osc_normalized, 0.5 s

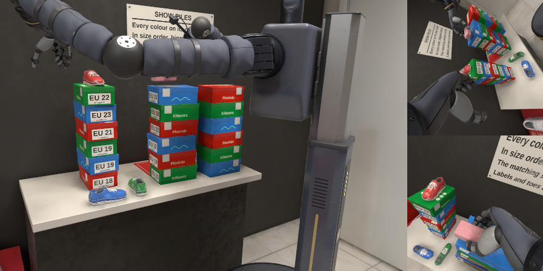R 507 49 439, 15 38 -91, 92 -39 -1, 38, tips 16 21 124, 21 74 125, 5 74 125, -12 73 121, -28 74 109. L 600 461 470, 50 -2 -87, 3 100 0, 68, tips 15 -5 124, 21 -88 125, 4 -88 125, -13 -88 121, -27 -90 109. Base. Camera -298 1041 508, 52 -82 -23, -84 -54 4

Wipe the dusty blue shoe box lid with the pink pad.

[0.018, 0.023, -0.032, -0.007, 0.001, -0.048, 0.52, 0.000, 0.000, 0.000, 0.000, 0.000, 0.000, 0.000, 0.000, 0.000, 0.000, 0.000, 0.000, 0.000, 0.000, 0.000, 0.000, 0.000, 0.000, 0.000, 0.000, 0.000, -0.42, 0.000, 0.000, 0.000, 0.000, 0.000, 0.000, 0.000, 0.000, 0.000, 0.000, 0.000, 0.000, 0.000, 0.000, 0.000, 0.000, 0.000, 0.000]
